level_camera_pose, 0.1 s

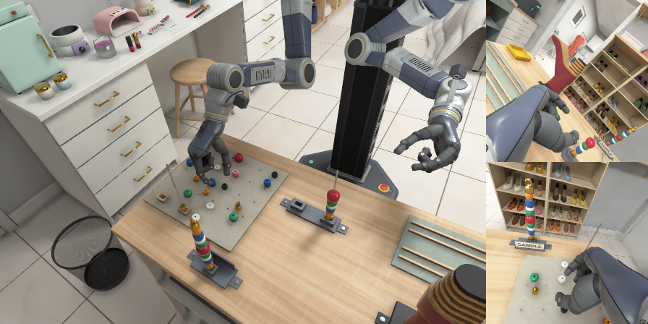R -116 558 510, 22 93 -30, -82 1 -58, 20, tips 15 22 124, 15 72 125, 6 43 75, -10 40 66, -21 39 60. L 301 480 456, -93 18 -32, -32 0 95, 21, tips 15 -21 125, 15 -72 125, 6 -44 74, -10 -40 66, -22 -39 60. Base. Camera 652, -7 71 70, 100 9 0
R471639377522593470418501442020t500500500i500500500m500500500r500500500l500500500 L575620364407518468468500595021t500500500i500500500m500500500r500500500l500500500 B500500500

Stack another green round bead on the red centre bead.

R459641381522593470419500441021m500500499r499500500 Lm500500499
